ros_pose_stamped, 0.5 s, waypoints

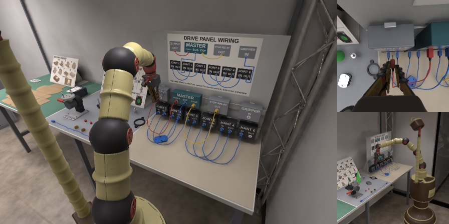R 616 418 204, 19 5 -98, 25 -97 -1, 13. Base. Camera -60 -323 736, 62 58 -54, 67 -74 -3
pose: {position: {x: 0.6158, y: 0.4184, z: 0.2044}, orientation: {x: -0.987, y: -0.124, z: -0.097, w: 0.015}}
gripper: {position: 0.0127}
base: {forward: 0.0000, left: 0.0000, turn_left: 0.000}

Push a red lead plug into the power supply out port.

pose: {position: {x: 0.6297, y: 0.4217, z: 0.2053}, orientation: {x: -0.987, y: -0.124, z: -0.097, w: 0.015}}
gripper: {position: 0.0000}
base: {forward: -0.0001, left: 0.0000, turn_left: 0.000}
